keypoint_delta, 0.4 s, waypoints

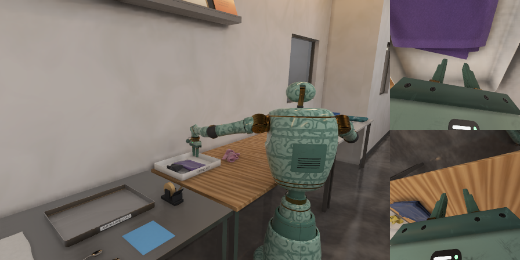R 919 514 1915, 4 97 26, -72 21 -67, 38. L 0 635 1894, 0 100 0, -55 0 84, 37. Base. Camera 706, 0 22 98, 100 1 0

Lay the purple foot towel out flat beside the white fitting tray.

R500500500 L497550504495501498502501503 B500500500
